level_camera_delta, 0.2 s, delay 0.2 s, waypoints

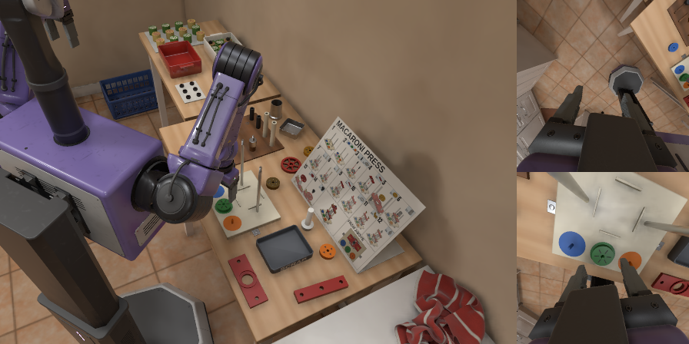R -69 952 770, 0 100 -1, 82 -1 -57, 62. L -564 584 1055, 0 100 0, 89 0 -46, 72. Base. Camera 1825, 4 74 67, 100 -5 0

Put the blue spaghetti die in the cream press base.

R534407472501500501500 L588580506500499500500 B500500501
